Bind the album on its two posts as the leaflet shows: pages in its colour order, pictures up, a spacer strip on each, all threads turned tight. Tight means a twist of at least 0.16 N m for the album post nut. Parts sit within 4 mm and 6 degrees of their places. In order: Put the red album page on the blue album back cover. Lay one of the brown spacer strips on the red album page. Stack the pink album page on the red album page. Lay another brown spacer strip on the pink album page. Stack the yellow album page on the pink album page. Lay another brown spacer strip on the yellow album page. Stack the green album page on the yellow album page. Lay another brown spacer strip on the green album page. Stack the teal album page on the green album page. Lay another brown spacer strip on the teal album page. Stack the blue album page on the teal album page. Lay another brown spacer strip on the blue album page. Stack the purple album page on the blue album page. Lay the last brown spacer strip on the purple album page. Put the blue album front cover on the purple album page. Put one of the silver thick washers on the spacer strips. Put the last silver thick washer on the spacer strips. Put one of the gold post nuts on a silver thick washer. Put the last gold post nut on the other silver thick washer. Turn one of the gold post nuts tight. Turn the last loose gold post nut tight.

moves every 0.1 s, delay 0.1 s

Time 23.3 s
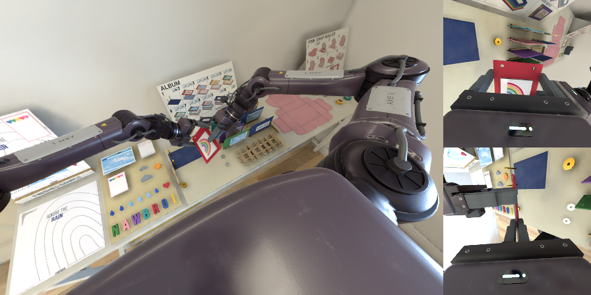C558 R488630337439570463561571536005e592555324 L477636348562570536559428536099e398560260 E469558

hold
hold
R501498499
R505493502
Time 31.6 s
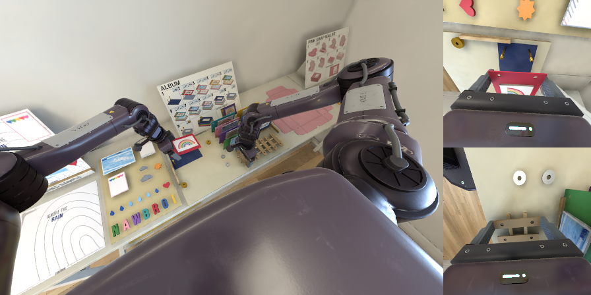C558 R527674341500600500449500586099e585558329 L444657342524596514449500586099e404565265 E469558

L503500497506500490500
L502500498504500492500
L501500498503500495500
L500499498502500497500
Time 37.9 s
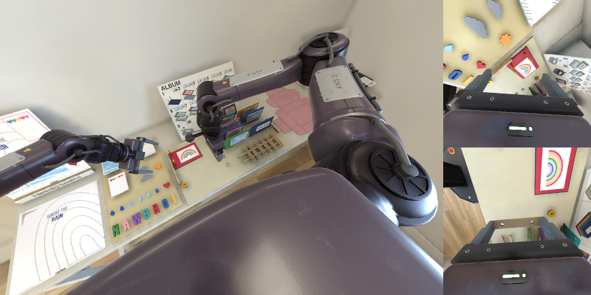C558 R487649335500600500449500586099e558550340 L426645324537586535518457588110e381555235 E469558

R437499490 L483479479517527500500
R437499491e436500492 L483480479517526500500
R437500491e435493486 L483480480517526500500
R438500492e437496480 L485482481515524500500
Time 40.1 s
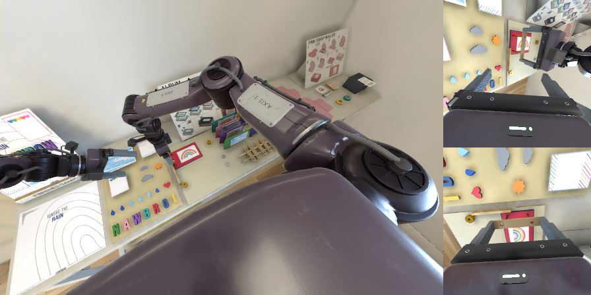C558 R436657336500600500449500586099e504557327 L414631310561571536561429536110e376549213 E469558

hold
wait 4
R505501501
R508503503
R508505503
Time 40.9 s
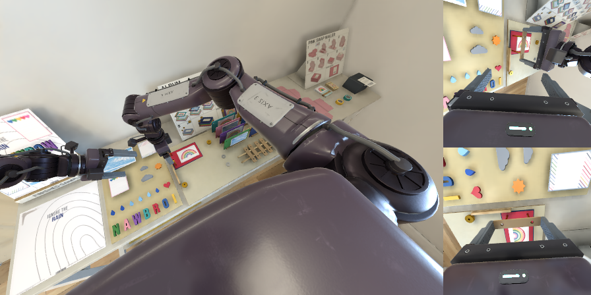C558 R437658336500600500449500586099e505557328 L414631310561571536561429536110e376549213 E469558

R507505502500499500500
R506504502
R504503501
hold
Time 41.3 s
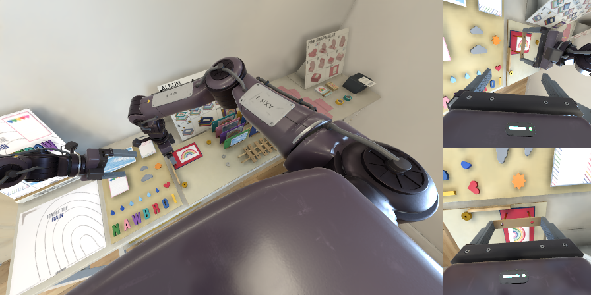C558 R439660337500600500448500586099e506558328 L414631310561571536561429536110e376549213 E469558

hold
hold
R501501500
R501502500
R502503499
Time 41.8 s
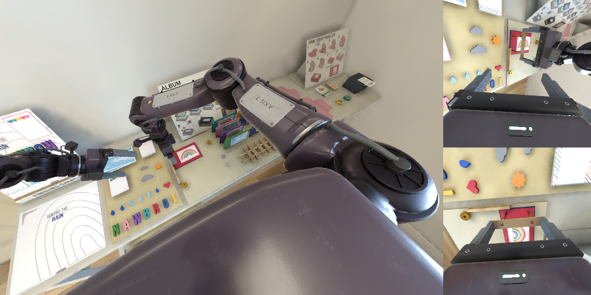C558 R439661338500600500448500586099e505559328 L414631310561571536561429536110e376549213 E469558

R502505499
R502509499
R501513499
R501520499500500500500
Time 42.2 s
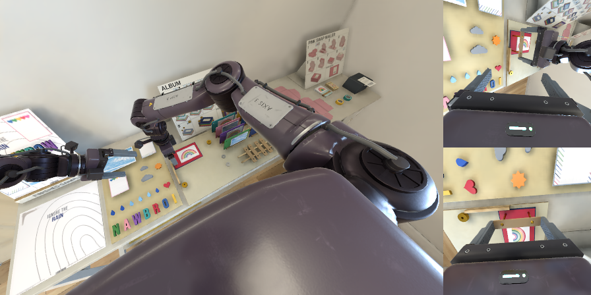C558 R439664338500600500448500586099e505560327 L414631310561571536561429536110e376549213 E469558

R502525499
R502522500
R501515500500500500511
R502507499
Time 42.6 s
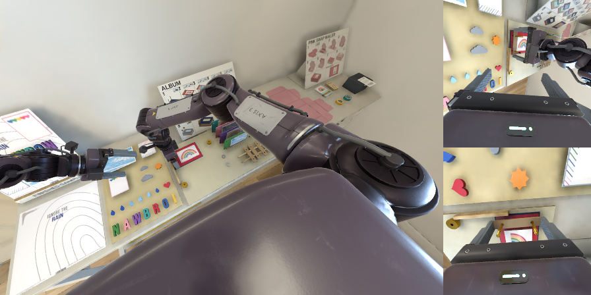C558 R439674338501600500448500586099e502568324 L414631310561571536561429536110e376549213 E469558

hold
hold
hold
hold
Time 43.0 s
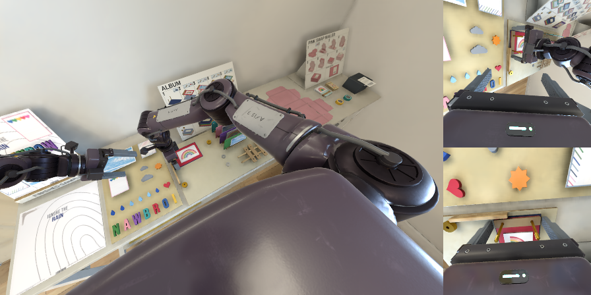C558 R439675338501600500448500586110e502568324 L414631310561571536561429536110e376549213 E469558

hold
hold
R502490499
R502478500
R503461501e507475509
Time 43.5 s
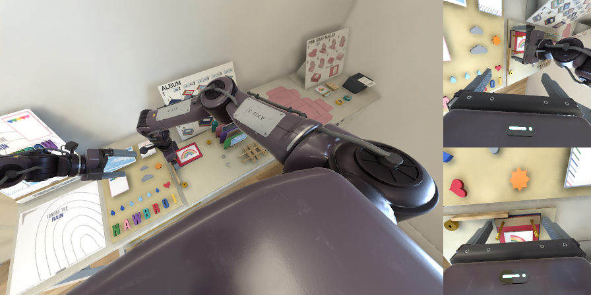C558 R439673337501600500448500586110e502567324 L414631310561571536561429536110e376549213 E469558

R507449502e512466512
R523453511
R540466521500500500460
R551480529500500500460
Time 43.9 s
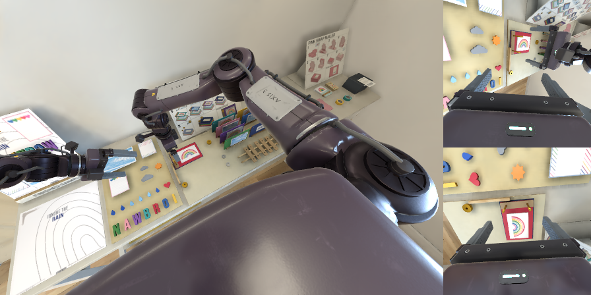C558 R445654341500600500448500586110e510554331 L414631310561570536560429536110e377549214 E469558

R555488532499500500460
R557491531
R556491530e544488508
R556492531501500500460
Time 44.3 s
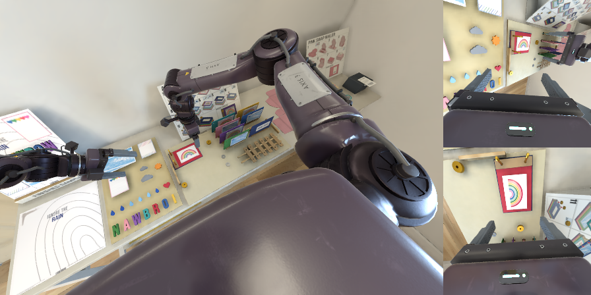C558 R471648357500600500448500586084e537547340 L413631310561571536561429536110e376549213 E469558

R556493532501500500460
R555496533502501501466
R554499533502501501500
R553500532503500501500e534497495
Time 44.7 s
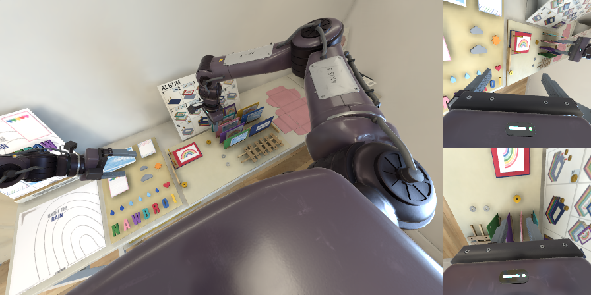C558 R495646372499600502449498586036e556545340 L413631310561571536561429536110e376549213 E469558

R549499531503500502500
R536499522
R523500513502500501500
R510500506
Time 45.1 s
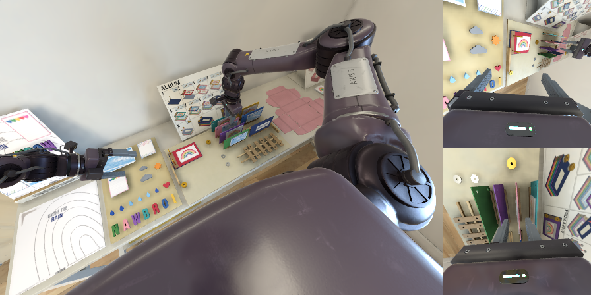C558 R511646382496600505449493586036e567544337 L413631310561571536561429536110e375549213 E469558

R503499501
hold
hold
hold
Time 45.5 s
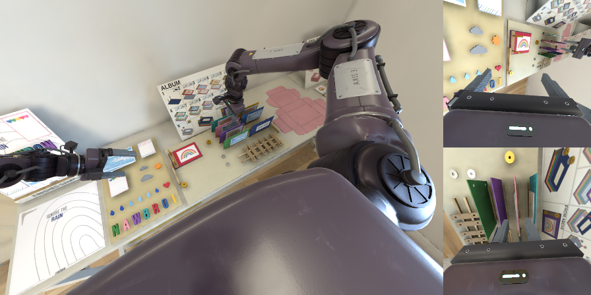C558 R512646383496600506449493586036e568544337 L413631310561571536561429536110e376549213 E469558

hold
R500499499
R499499498
R499500498
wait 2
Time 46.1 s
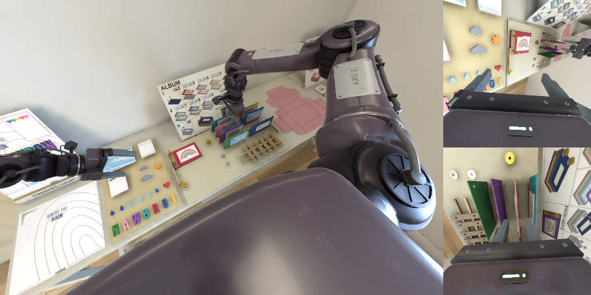C558 R511646383496600506449493586036e568544337 L413631310561571536561429536110e376549213 E469558

hold
R500510500
R500521501
R500525501
